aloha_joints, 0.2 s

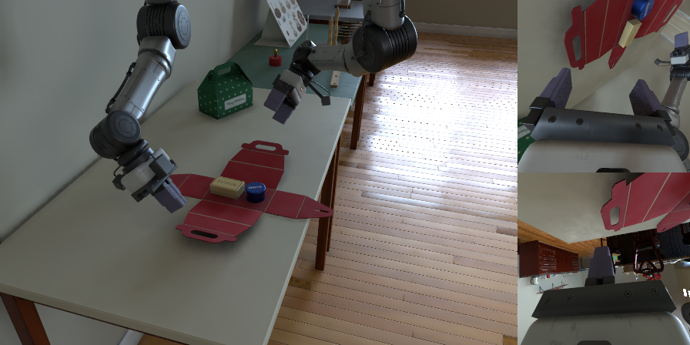R joints 5 -7 -15 67 36 -72 -94, 379 24 923, -9 64 -77, -99 -15 0, 0. L joints -5 14 -125 82 -56 -91 44, -77 22 932, 69 -24 -68, 72 10 69, 94. Torso joints 683. Base. Camera 934 505 1452, -74 -40 -54, -47 88 0
[-0.079, 0.241, -2.173, 1.424, -0.979, -1.593, 0.775, 1.00, 0.095, -0.130, -0.256, 1.166, 0.624, -1.262, -1.642, 0.00, 0.683, 0.000, 0.000, 0.000]

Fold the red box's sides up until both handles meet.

[-0.078, 0.244, -2.173, 1.436, -0.980, -1.598, 0.767, 1.00, 0.091, -0.132, -0.252, 1.179, 0.618, -1.273, -1.638, 0.00, 0.664, 0.000, 0.000, 0.000]
